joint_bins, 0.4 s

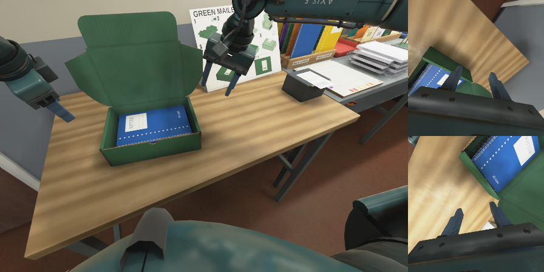R joints 118 42 -110 96 -71 71 -100, 517 -158 148, 20 21 -96, 45 84 29, 61. L joints 123 49 -115 104 96 -74 -6, 515 236 147, 33 0 -94, 80 54 28, 61. Torso joints 267. Base. Head -14 46. Camera 107 -19 396, 67 -17 -72, -24 -97 0

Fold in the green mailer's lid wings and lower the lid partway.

130 132 130 119 124 119 146 142 124 136 138 117 124 138 55 141 128 128 128 128 128 128
